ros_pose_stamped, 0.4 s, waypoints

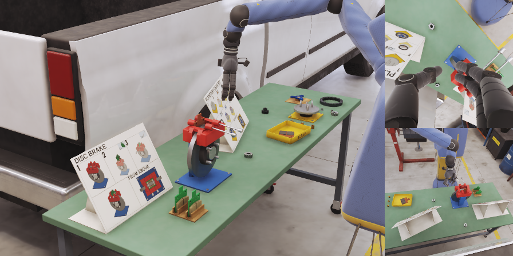R 820 -181 348, 3 9 -100, -60 80 5, 30, tips 0 -27 177, 15 25 178, -15 25 178. Base. Camera -343 1772 1125, 52 -76 -38, -82 -57 0
pose: {position: {x: 0.8198, y: -0.1807, z: 0.3477}, orientation: {x: -0.317, y: 0.947, z: 0.038, w: 0.028}}
gripper: {position: 0.0297}
thumb: {thumb_x: 0.0000, thumb_y: -0.0269, thumb_z: 0.1767}
index: {index_x: 0.0152, index_y: 0.0251, index_z: 0.1776}
middle: {middle_x: -0.0152, middle_y: 0.0255, middle_z: 0.1778}
base: {forward: 0.0000, left: 0.0000, turn_left: 0.000}

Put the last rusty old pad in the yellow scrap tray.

pose: {position: {x: 0.8622, y: -0.0208, z: 0.3350}, orientation: {x: -0.393, y: 0.917, z: 0.065, w: -0.023}}
gripper: {position: 0.0301}
thumb: {thumb_x: 0.0000, thumb_y: -0.0271, thumb_z: 0.1768}
index: {index_x: 0.0152, index_y: 0.0251, index_z: 0.1777}
middle: {middle_x: -0.0152, middle_y: 0.0250, middle_z: 0.1777}
base: {forward: 0.0000, left: -0.0001, turn_left: 0.000}
